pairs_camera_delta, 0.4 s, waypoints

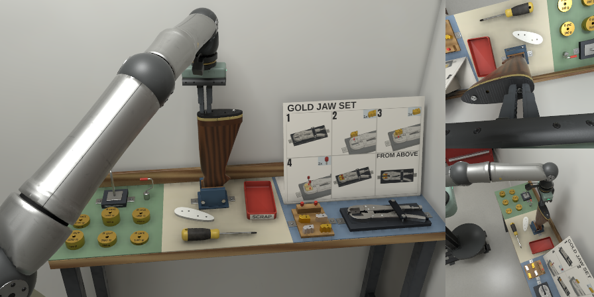R -46 -109 1183, 1 86 52, -100 0 3, 8. Camera 821, -1 -86 -51

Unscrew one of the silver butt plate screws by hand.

position x=+0 y=+1 z=+0 rotation rx=-1.2 ry=-47.5 rz=-28.1 grip=-8
